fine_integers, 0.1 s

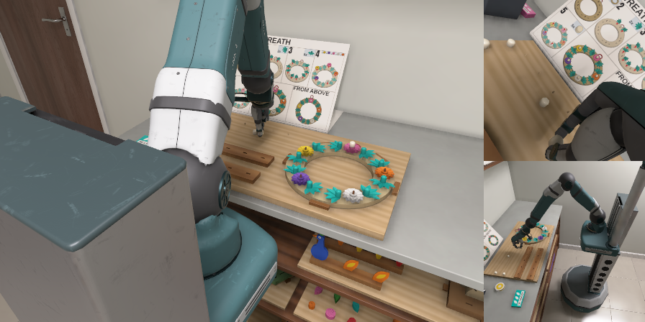R 611 205 85, 0 0 -100, 95 32 0, 3, tips 15 33 125, 16 59 126, 7 44 65. Base. Camera -195 -259 595, 69 46 -56, 54 -84 -3
61072,20493,8538,18277,25527,69,331,1529,3346,12512,1553,5928,12606,677,4427,6471,0,0,0

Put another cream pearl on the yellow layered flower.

61881,14166,8353,19560,24608,14,0,1609,4282,12274,1751,5066,12391,669,4422,6450,1,0,2
